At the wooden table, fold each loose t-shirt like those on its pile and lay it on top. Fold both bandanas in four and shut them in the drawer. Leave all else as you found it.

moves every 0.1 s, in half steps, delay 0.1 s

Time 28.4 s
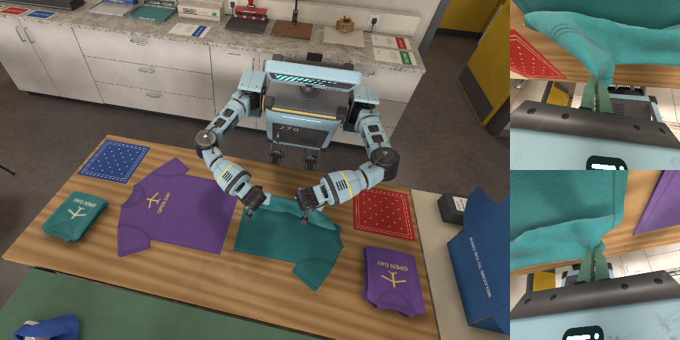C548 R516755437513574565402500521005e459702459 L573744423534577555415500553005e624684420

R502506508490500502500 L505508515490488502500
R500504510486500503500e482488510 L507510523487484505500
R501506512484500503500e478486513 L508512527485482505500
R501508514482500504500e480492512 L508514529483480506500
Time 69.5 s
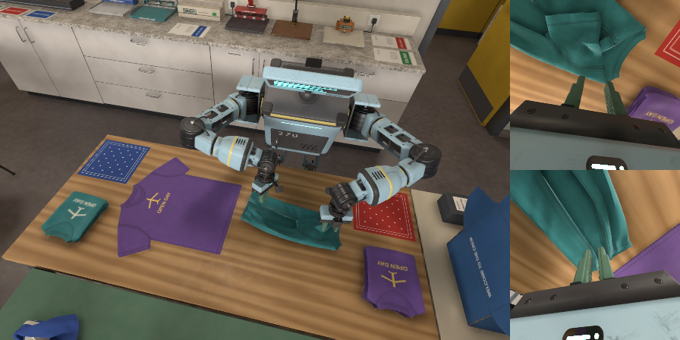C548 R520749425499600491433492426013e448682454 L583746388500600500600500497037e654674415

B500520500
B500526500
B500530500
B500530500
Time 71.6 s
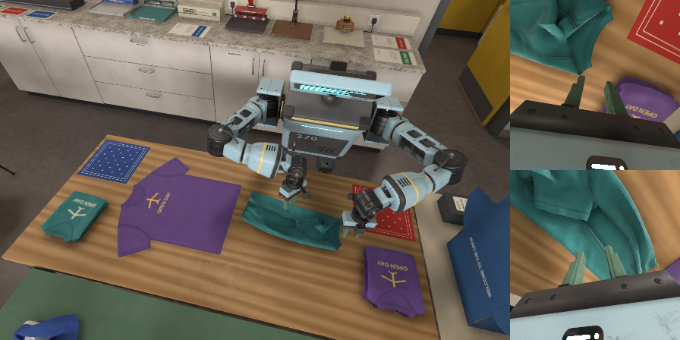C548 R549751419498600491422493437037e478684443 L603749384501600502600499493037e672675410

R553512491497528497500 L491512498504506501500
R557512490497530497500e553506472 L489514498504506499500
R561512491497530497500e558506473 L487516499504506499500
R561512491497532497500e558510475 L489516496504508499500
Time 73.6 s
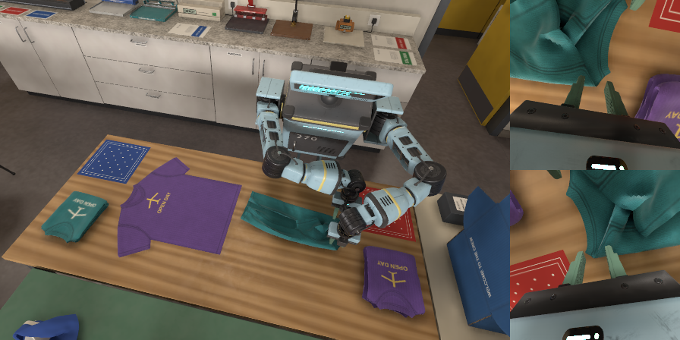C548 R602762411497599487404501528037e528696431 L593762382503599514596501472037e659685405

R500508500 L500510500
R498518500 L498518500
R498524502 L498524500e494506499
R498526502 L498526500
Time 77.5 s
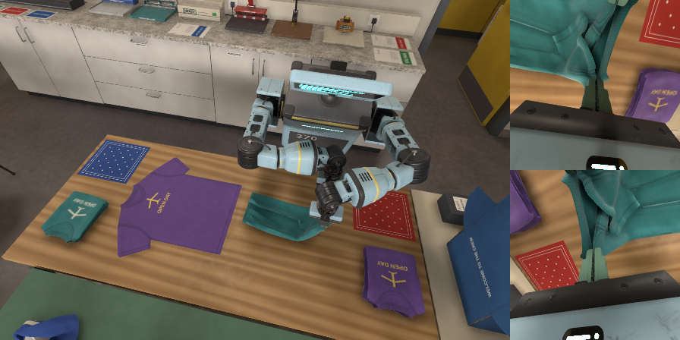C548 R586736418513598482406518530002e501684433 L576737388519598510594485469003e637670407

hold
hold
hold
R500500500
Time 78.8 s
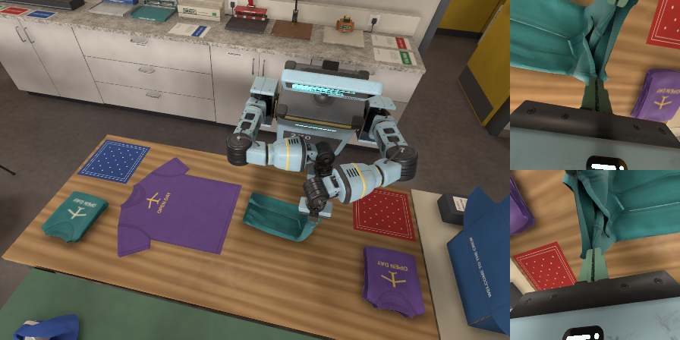C548 R575735421514598483406518530002e491684436 L565736392520597510594484469003e626670410

B497468500
B497466500
B497465499
B497464499
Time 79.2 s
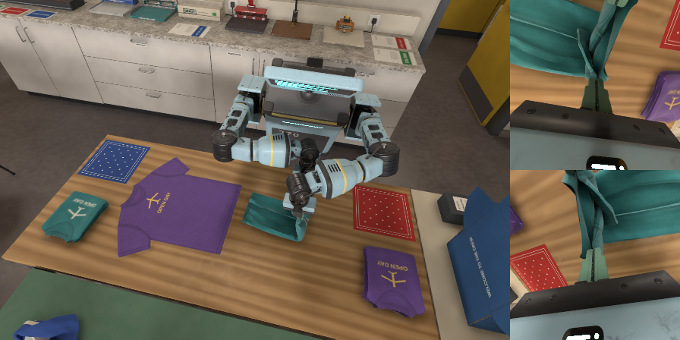C548 R560735426514598483407518530002e476684441 L551735396520597510594484469003e612670414

B496464499
B496466499
B497468500
B498470500
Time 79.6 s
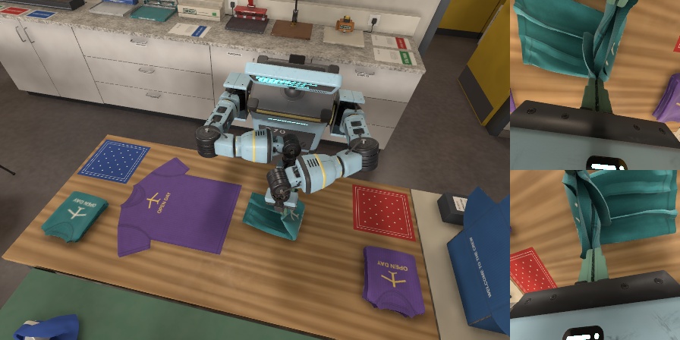C548 R546735430514598483407519531002e461684446 L536735401520597510594484469003e597670419

B498473499
B498477499
B498482500
B498486500
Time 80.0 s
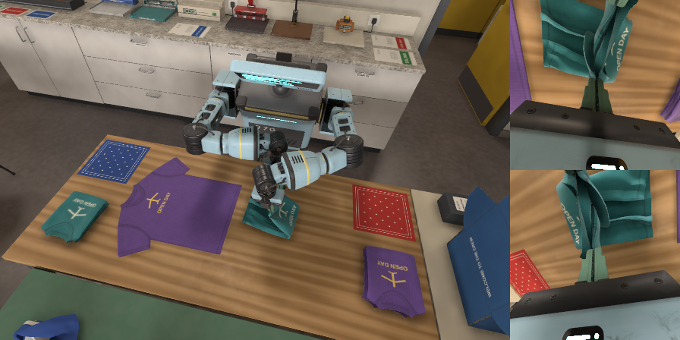C548 R535735433514598483407519531002e451684449 L525735404520597510594484469003e587670422

B499491500
hold
hold
hold
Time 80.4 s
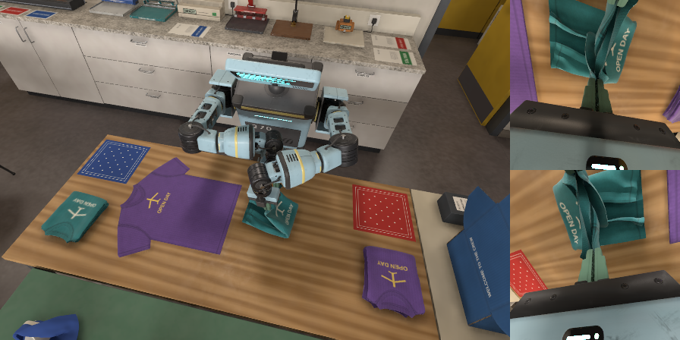C548 R533735434514598483407519531002e449684450 L523735405520597510594484469003e585670423

hold
hold
hold
hold
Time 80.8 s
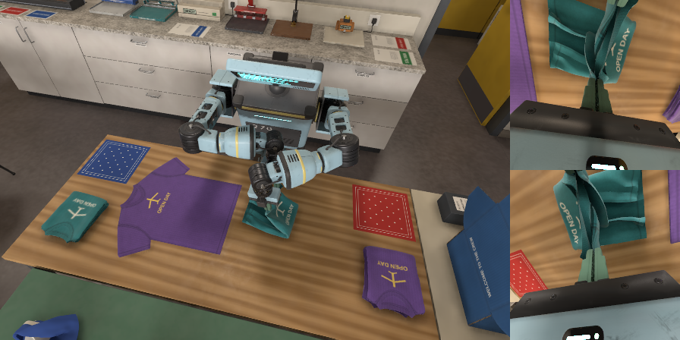C548 R533735434514598483407519531002e449684450 L523735405520597510594484469003e585670423

Le503512497
Le505520495
Le507522494
R498504500500500498500 L498502500500500498500
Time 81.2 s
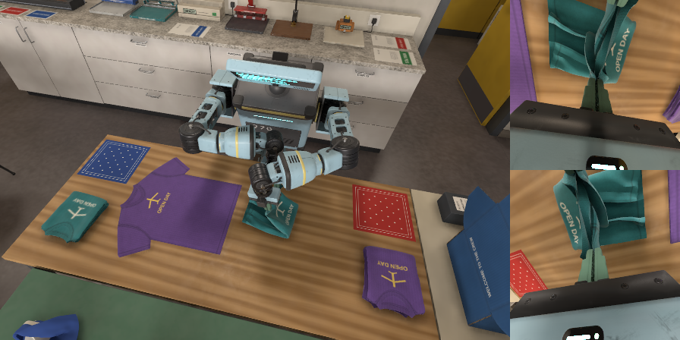C548 R533735434514598483407519531002e449684450 L523735405520597510594484469003e586673422

R491512504499500494500 L491514504499500494500
R483518506498500490500 L481518506498500490500
R475526510497500488500 L477526507497500488500
R474530510497500486500 L475530510495500487500
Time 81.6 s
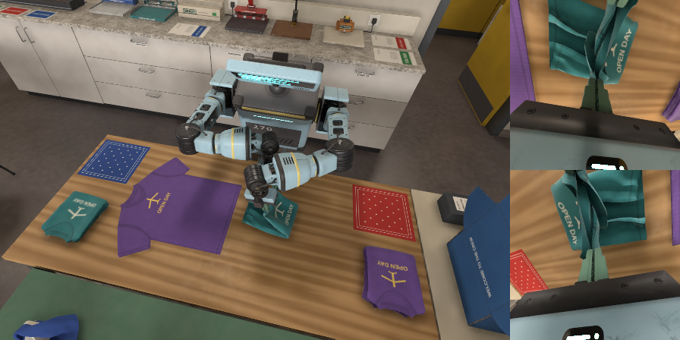C548 R530739435520596481408525530002e442689452 L520739406526596509592478469003e579676422

R471534508497500484500 L474534510495500485500
R471538508496500482500 L472538510496500482500
R472542510496500482500 L474542510496498482500
R475546510496500482500e447540536 L477544509494500483500
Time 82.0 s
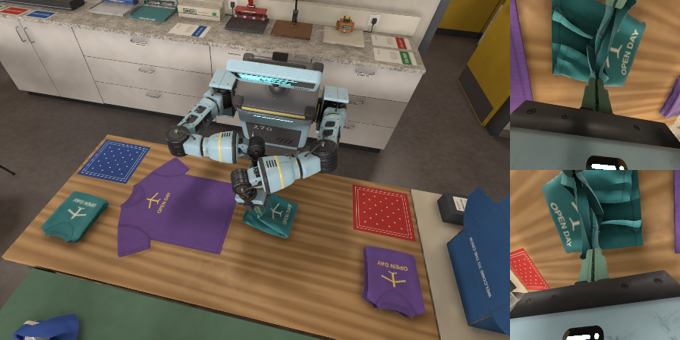C548 R524748437532592479412537530002e430698458 L514748408538592506589465471003e566681425

R481546508496498482500 L483546508496500482500
R485546507496498482500 L485546507497500484500
R487544507497500484500 L489544505497500484500
R491538504497500486500 L493538504497500486500e460526523
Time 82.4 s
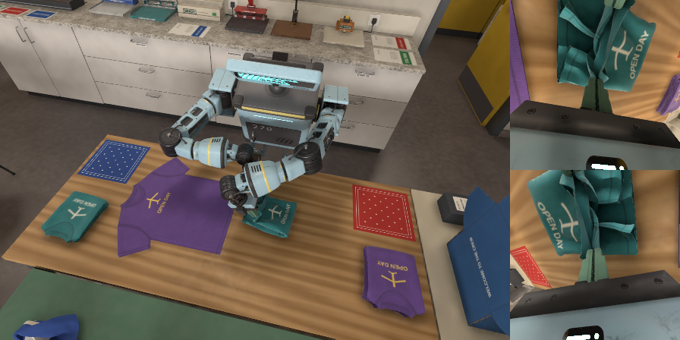C548 R520758439543587477417549528002e421707466 L511758409549587504584454472003e555689430

R493532504497500488500 L495532503496500491500e467524518
R495524503498500492500 L495524503496500493500e479524515
R498512502
hold
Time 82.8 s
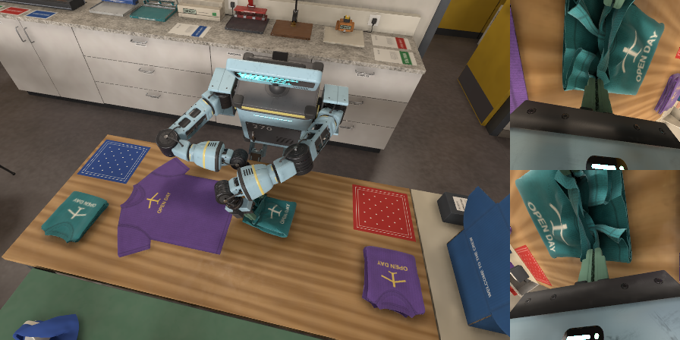C548 R519763440548584476420554527002e417711470 L510763410554584502581448473003e550694433

hold
hold
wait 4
Le502514498
Le505522497
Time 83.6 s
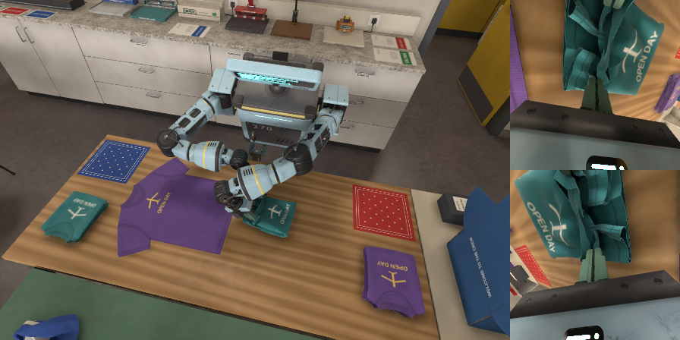C548 R519763440548584476420554527002e418711470 L510762410554584502581448473003e550695433

Le505526497
Le506528499
R498502500 Le504526499
R494504501 L494502501
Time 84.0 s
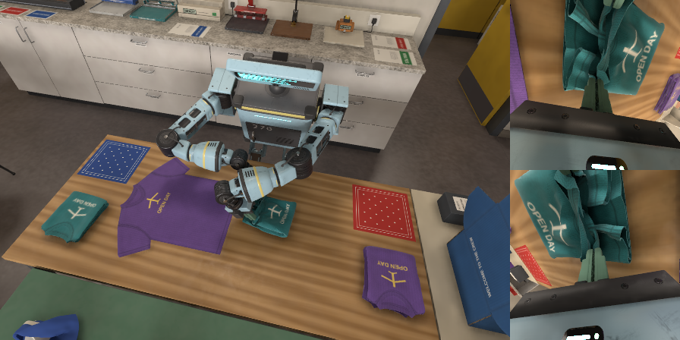C548 R519762440548584476420554527002e417711470 L510763410554584503581448473003e552700432

R491504504500500502500 L488504503500500502500
R487502505 L485504505501500504500
R485504505501500504500 L485506507
R487506505 L487504505501500504500
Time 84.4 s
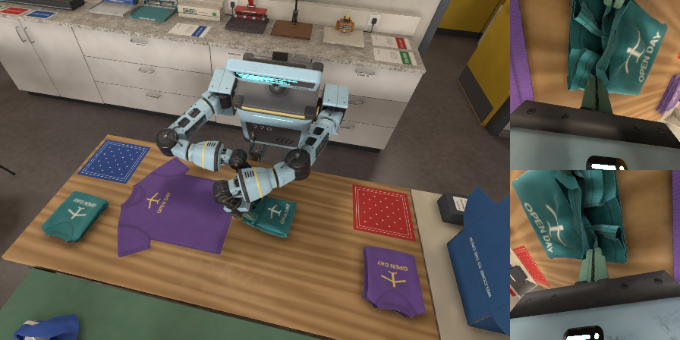C548 R517763441547585476419553527002e416711472 L507763411553585503582450473003e549701434

R489504505500500502500 L488502503
L492502502
hold
hold
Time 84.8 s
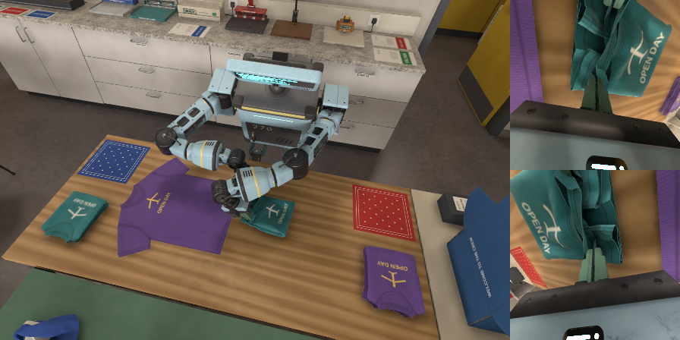C548 R515764441546585476419551527002e415711473 L505764412552586503583451472003e548701435

R500500500
hold
R500500500500500502530 L500500500500500502530
R500498500501500504500 L500498500501500504500
R500496500502500510500 L500496500502500508500
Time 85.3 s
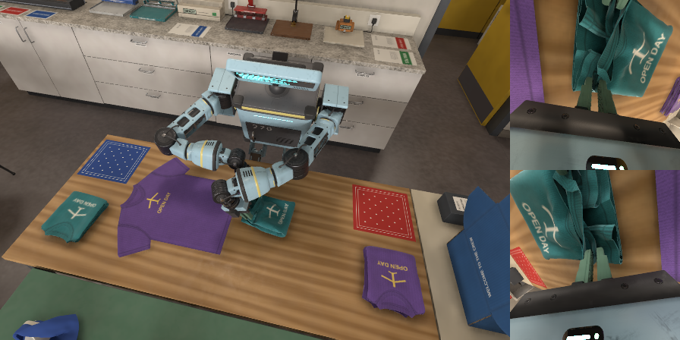C548 R515764441545586476418550528023e415711472 L505764412550586503584453472026e549701434

R498496500504500518500 L500498500504500518500
R496498501505502521500e528474467 L498500500505500523500
R494500501504500520500 L494500501504500520500
R491502504503500514500 L488500503503500514500
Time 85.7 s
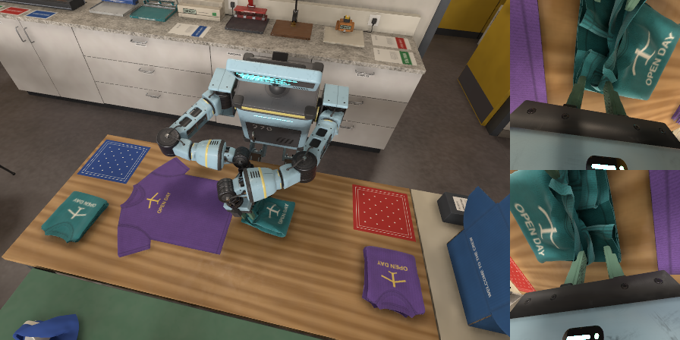C548 R514763442532592479412537529032e421706466 L505764412538592506589465471033e557701430

R485502505503500512500 L487502505503500512500
R485502505503500514500 L485502507503500514500
R483502506504500518500 L481502506504500518500
R479502507504500520500 L479502507504500518500
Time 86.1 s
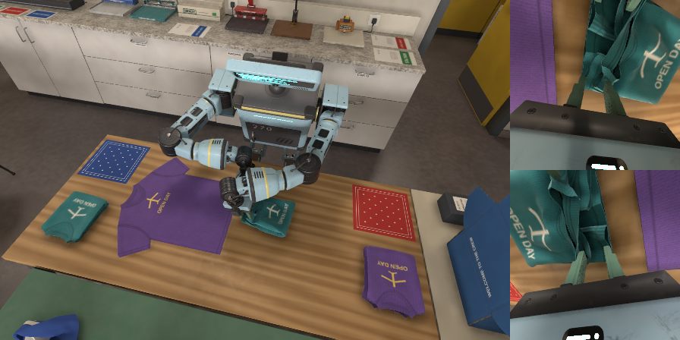C548 R511764443522596481408527530032e422704464 L501764413527596508592476470033e560702428

R470502511504500520500 L470502511504500520500
R462500514504500520500 L460500513504500520500
R458490515504500520500 L459490509504500520500
R460480515504500518500 L464478502504500518500
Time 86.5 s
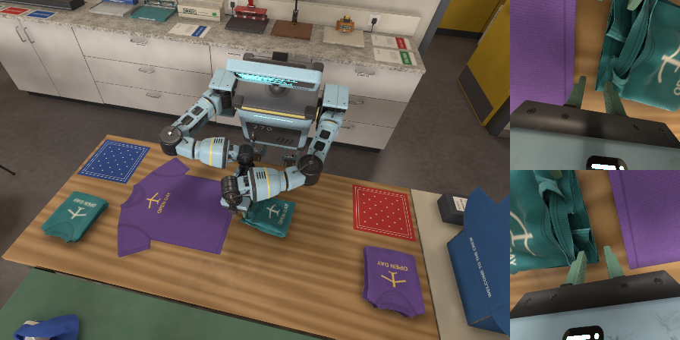C548 R503763446508598484405512530032e423701463 L493763415513598511595491470033e560703428

R470466513503500514500e494464499 L474466493503500514500
R482458510502500510500e498464498 L485458487502500510500
R488456509501500506500e498468500 L491456486501500506500
R489460506503502503500e496468501 L493462487501500504500
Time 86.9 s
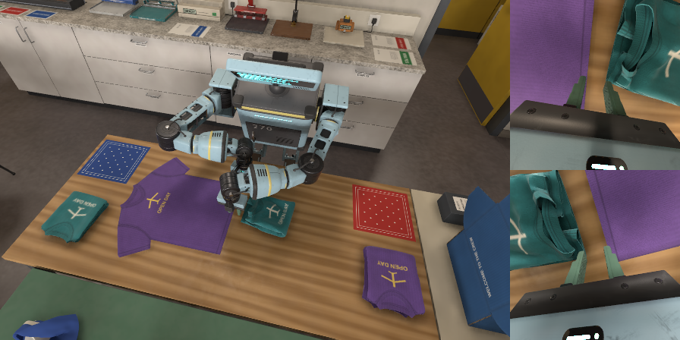C548 R498755448500599485405504530032e421693463 L489755413505599513595499470033e560699428

R489466506503502505500e498476498 L494468489501500504500
R491472504501500504500e498482502 L494472489501500504500
R497486503 L497486495
hold
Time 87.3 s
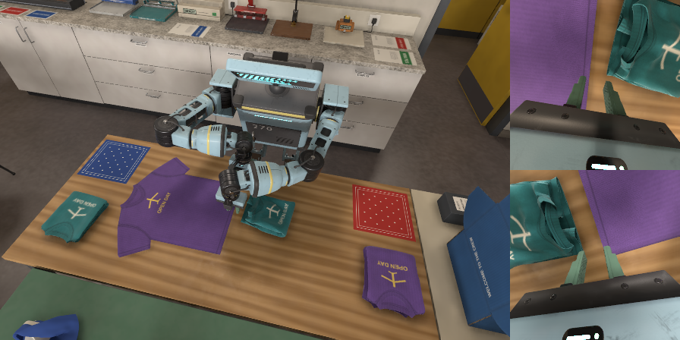C548 R496749449498599486405502531032e421689464 L488749411503599513595501469033e559696428

R500502500
hold
hold
hold
B500503500
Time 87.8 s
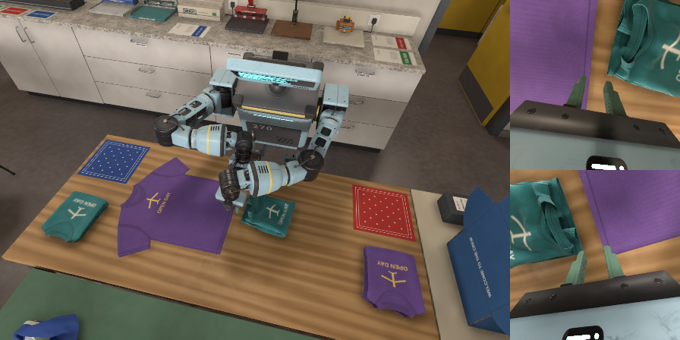C548 R496749449498599486405502531032e421689464 L488749411503599514595501470033e559696428

B500508500
B500516500
B500523500
B500528500
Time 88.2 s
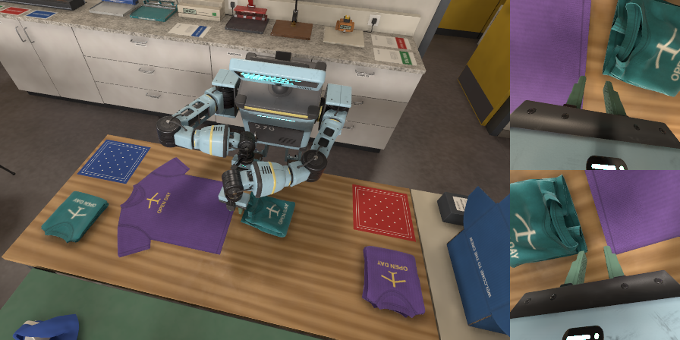C548 R502749448498599486405502531032e427689462 L494749410503599514595501469033e565696427

B500530500
B500531500
B500530501
B500526501
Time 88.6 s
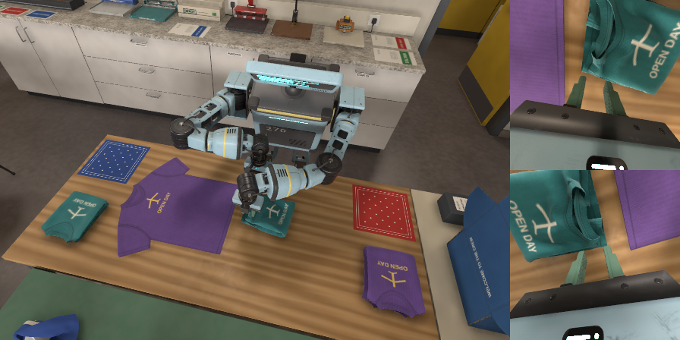C548 R515749445498599486405502531032e440689459 L507749407503599514595501470033e579696424

B500520500
B500513500
R496500501500500500500
L498500500
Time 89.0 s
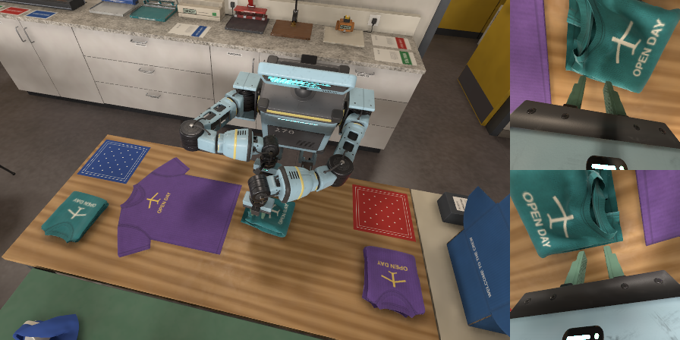C548 R522749443497599486405501531032e447689458 L514749405503599514595501470033e585696423

hold
hold
hold
hold
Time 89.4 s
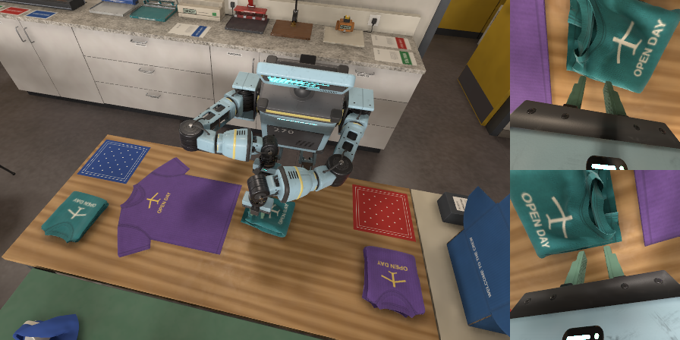C548 R521749443497599486405502531032e446689458 L513749405503599514595501470033e585696423

hold
hold
R515504493501500504506 L513504495500500502506
R529508483501500506500 L526506490501500506500
R540510479504500507500 L538510486504500507500
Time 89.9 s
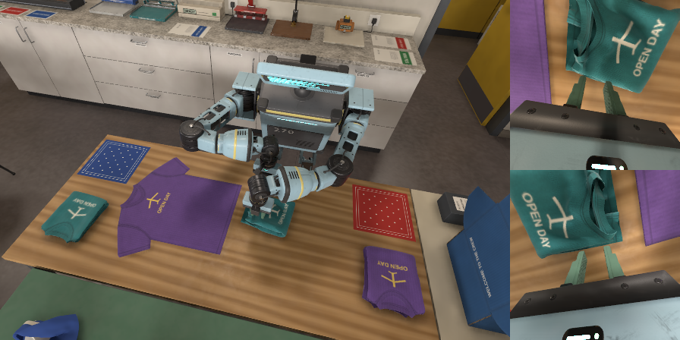C548 R523750442496599487405500530038e451690455 L515750405502599514595502470039e589697421

R546510476504502509500 L542512485504502509500
R551512472503502512500 L546512484502502510500
R555514470503500514500 L549514481503502512500
R557514469505500511500 L551514481505502511500
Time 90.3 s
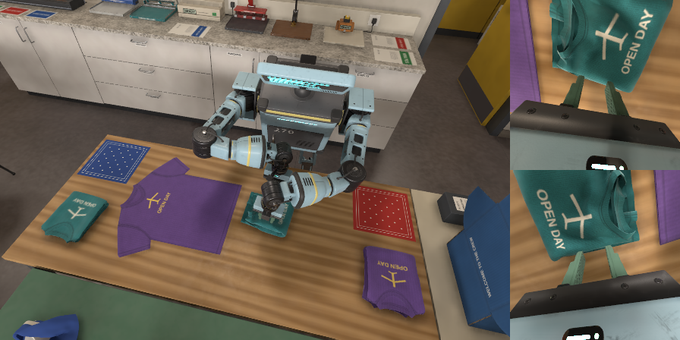C548 R534752437488599490405491531038e467691447 L525752401495599516594510469039e602702417

R557514469505502511500e580500474 L551514483505500511500
R553514472503502512500 L548512483504500509500
R549512473502500510500 L544510484504502509500e553508497
R540510479502500508500 L536510486504502507500
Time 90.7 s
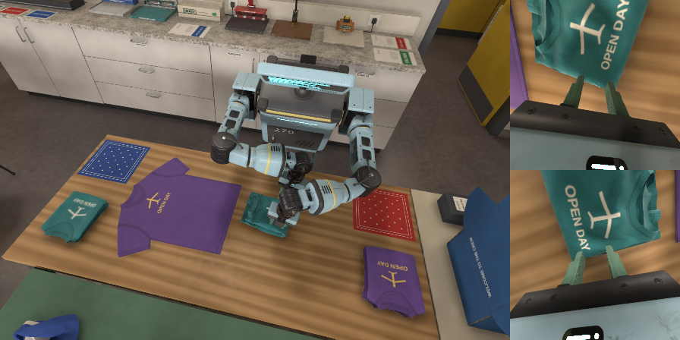C548 R546755430478597493407482532038e484691442 L536755398487597519593518468039e616705416

R531508483501500506500 L528508490501500506500
R518504490501500504500 L517504494
hold
hold
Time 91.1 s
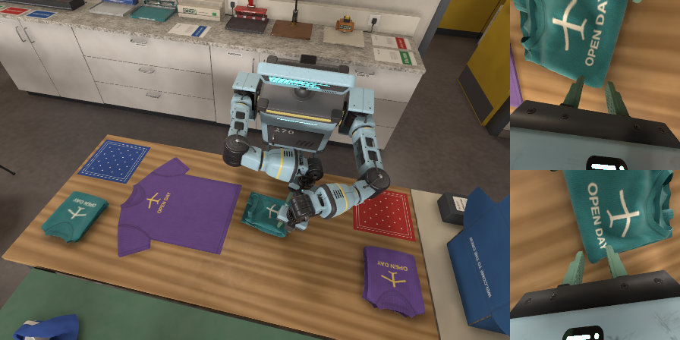C548 R552757427474596494408477532038e491692441 L541757396483597520592522468039e620706416

hold
hold
hold
R500506502 L498506502
R499512504 L499514504
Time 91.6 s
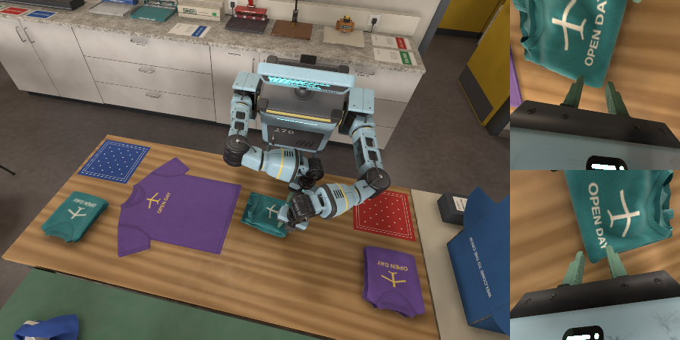C548 R552757427475597494408478532038e490692441 L541757396484597520592522468039e620706416

R499518506 L499520506
R499522506 L501520504
R499524504 L500522502
R498526502 L500526502
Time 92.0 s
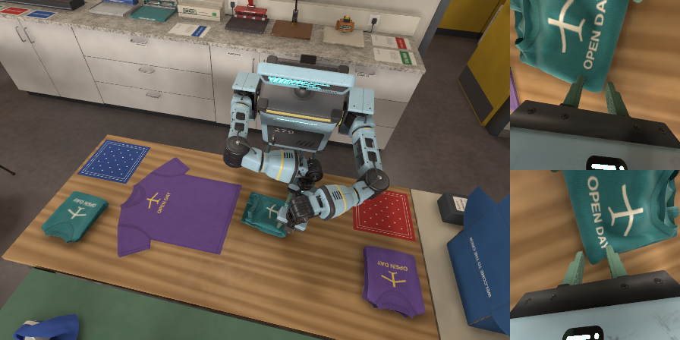C548 R551761428474596494408478532038e490695441 L541761397484597520592522468039e620709417

R500526500 L500526500
R500524500 L500522500
R500520500 L500518500
R500514500 L500516500
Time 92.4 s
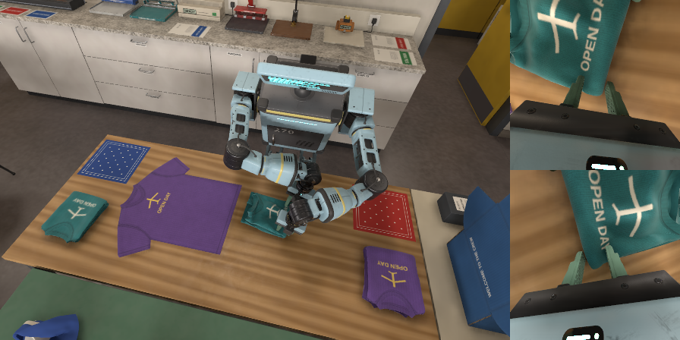C548 R551767428474596494408478532038e491698442 L541766397484597520592522468039e620711417

R500508500 L500510500
hold
hold
hold
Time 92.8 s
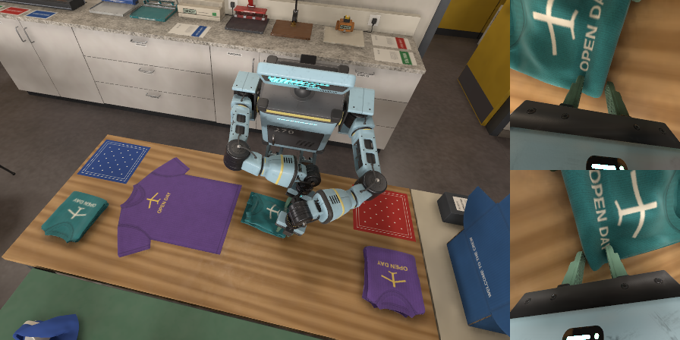C548 R551768428475597494408478532038e491699442 L541768397484597520592522468039e620712418

hold
R500504500500500500462 L500504500500500500462
hold
R500506500 L500504500
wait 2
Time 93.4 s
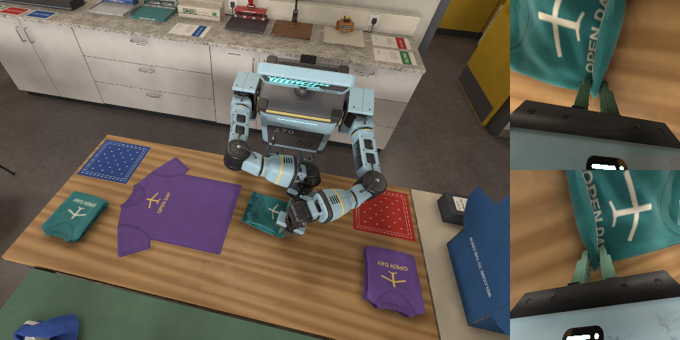C548 R551768428474596494408477532008e491699442 L541768397483597520592523468007e620712418

hold
hold
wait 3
R498490502e498486498 L500492500
R495474503502498500500 L496476501502498500500
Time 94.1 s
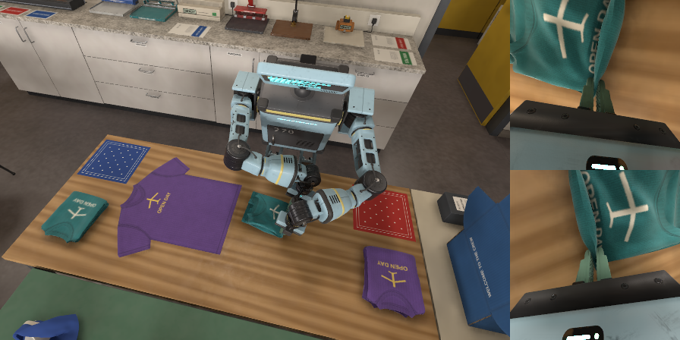C548 R551768428474596494408477532008e491697442 L541767397483597520592523468007e620711418

R492462502502498502500 L492462502500498502500
R492456502 L490454502500500502500
R491452504500500502500 L490452502500500502500e497472495
R489450505501500504500 L488452503501500504500e497474495
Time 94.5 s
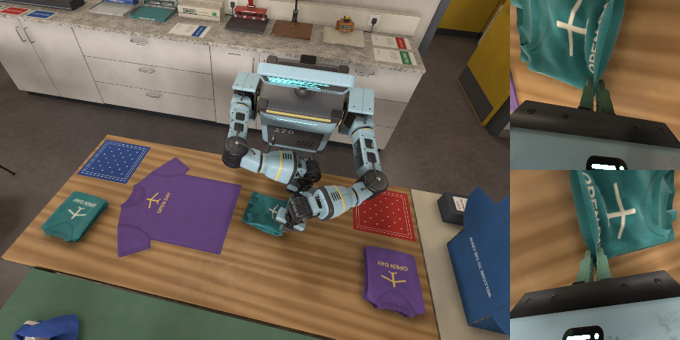C548 R550759429474596494408477531007e488692441 L539759398482596520592523469007e619707416

R482448504 L484448503501500504500e493476495
R479448505501498504500 L480448504503498503500e489476496
R476444503501498506500e491440504 L478442503503498505500
R477442505503498505500e489432506 L479442505
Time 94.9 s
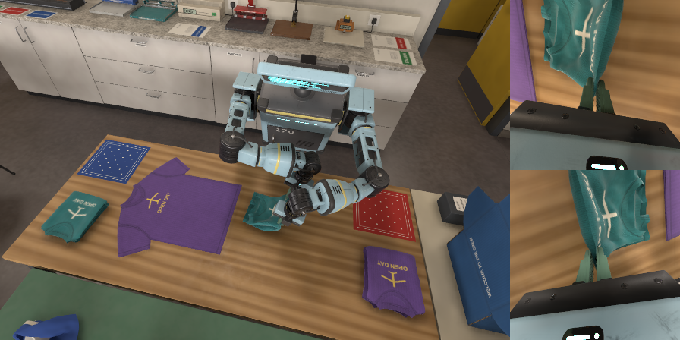C548 R546748430471596494408474530007e485683442 L535747398480596521592526470007e617702416

R476440503503498505500e490428510 L478440503501498506500
R472440504503498505500e487432513 L474440504502498508500e494488499
R470438504502496508500e485440516 L476440503501496506500e485476499
R470440504502494508500e488438519 L476442501503494505500e482468500
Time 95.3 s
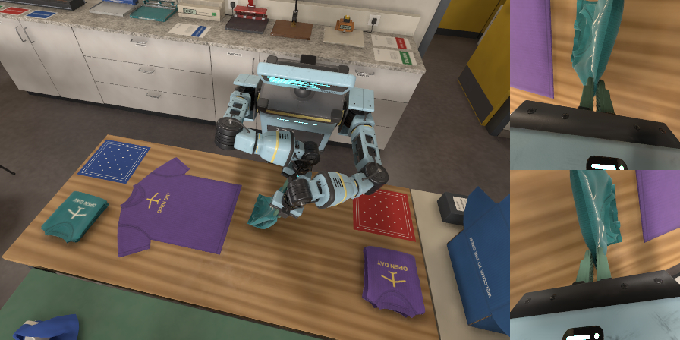C548 R540734430468594495409470528007e482668445 L530734399475594522591531472007e614696415

R470444503504492507500e484444520 L477442499502492508500
R467452501504490509500e486448521 L482452500502488510500
R469454499502486510500e491444524 L485454495502486510500
R471458498502484510500e490458521 L489460494502484510500
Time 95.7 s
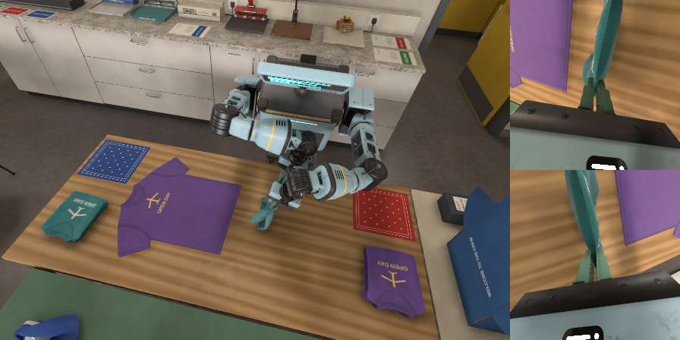C548 R533722431462592494409464521007e479656450 L526722399468592521591536479007e612691415

R472464496502482510500e489476515 L492464492502480510500
R474470493502478510500e488482513 L500470490502478510500
R478476493501476512500 L506476489502476510500
R479480490501474512500 L510480488500474510500
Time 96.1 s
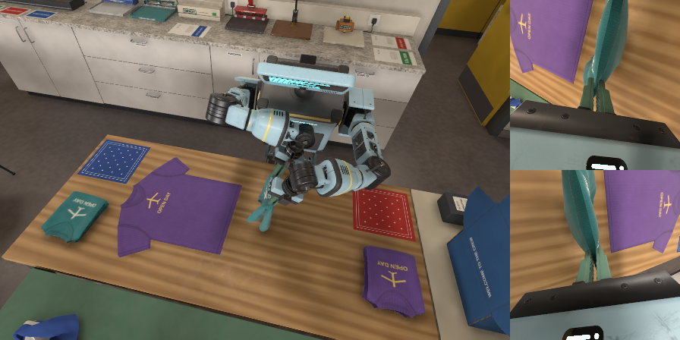C548 R527715430457590489410458506007e477651453 L525715397459590517590543494007e616690415

R481486488500472510500 L513486487500472510500
R482488483500470510500 L516490488500470510500
R484490483498470511500 L518490488498470511500
R484490483498470511500 L518490488498470511500
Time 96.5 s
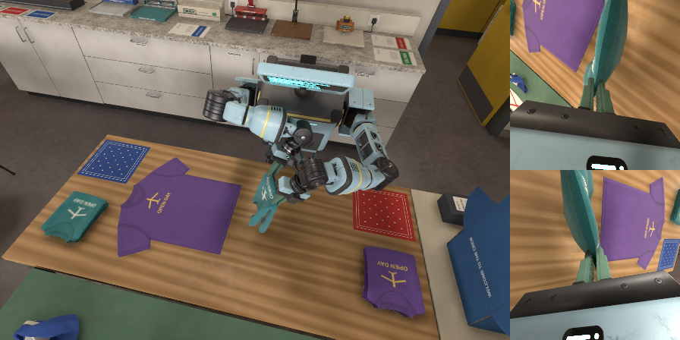C548 R523712427454586479414451487007e474650454 L528712394450586506586549513007e625691415

R484490481498470511500 L518490490498468511500
R484490481498470511500 L516490490498468511500
R486490481496470509500 L516490490496470509500e536496504
R485490479496470509500 L517492492496470509500e534492505
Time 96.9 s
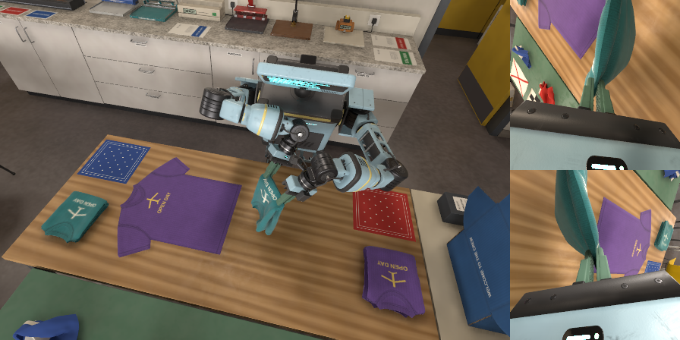C548 R519709422454582467423444469007e470649456 L531709392443582492577556531007e633692415

R485492479496470509500 L515492495496470509500
R485490479496470509500 L515490495496472509500
R487490478496472509500 L513490495495472507500
R487490478493474508500e477492515 L513492495495472507500
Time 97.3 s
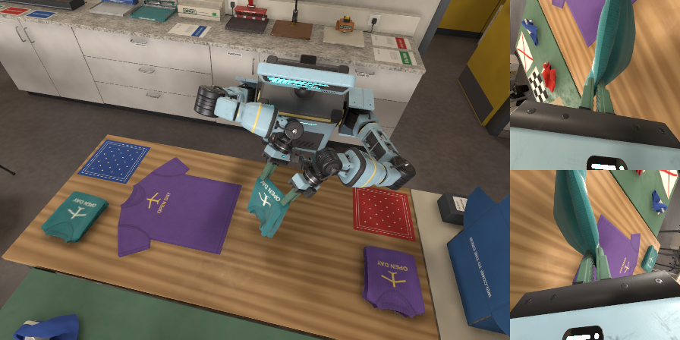C548 R516707417458578454436438455007e465648459 L535707391442578476564562545007e639691417

R489492478493474508500e474496514 L513492495495472507500
R491492477495474507500e471510508 L512492497495474507500
R489494478495474505500e469516509 L510492498493474506500
R489492478493474506500 L510492498493474506500
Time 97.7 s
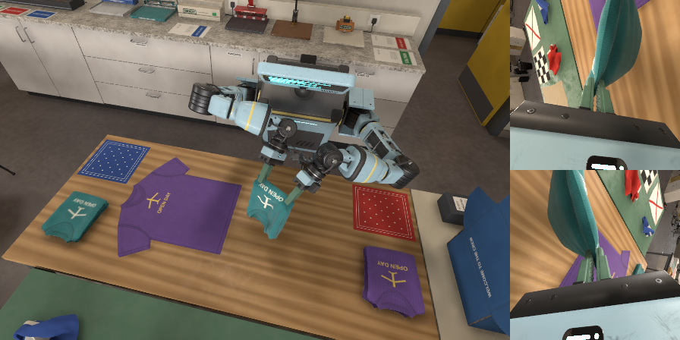C548 R514706412464574443449433446007e459650461 L538706390444574462551567554006e641690417

R491492479493476506500 L508492500495476505500
R493492479495478505500 L508492500495478503500
R494492481495480505500 L508492498495478503500
R494494481495480503500 L506494499495478503500
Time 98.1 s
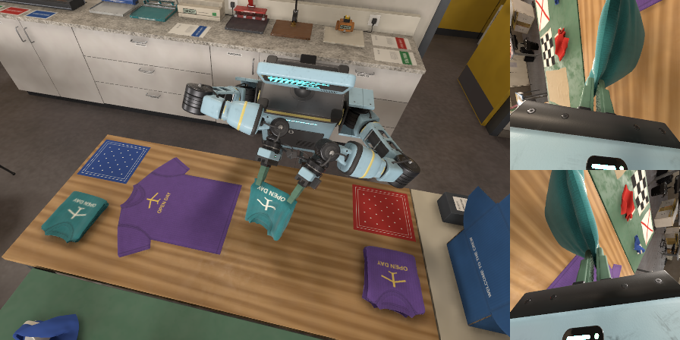C548 R512704408473570434462429441007e453651464 L539704390450570449539571559006e640689417

R494494481495480503500 L506496501495480503500
R494494483495482503500 L504494501495482503500
R497494484495484503500 L504494501495482503500
R497496484495484503500 L504494501495484503500
